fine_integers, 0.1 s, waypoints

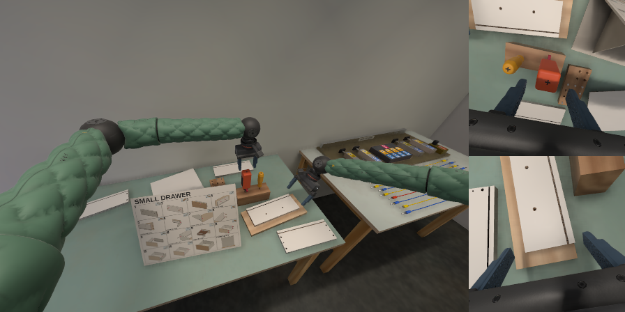R 712 -339 84, -18 47 -86, 93 37 0, 110. L 743 -68 263, 0 0 -100, -24 97 0, 64. Base. Camera 153 -5 800, 78 0 -63, 0 -100 0
71210,-33861,8351,-15052,-22144,-4065,10974,74342,-6835,26331,-3726,31187,-12,6381,0,0,0

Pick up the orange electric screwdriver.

70848,-33033,6773,-15073,-22185,-3990,10974,74243,-6790,23874,-3718,31224,102,6381,29,6,-2
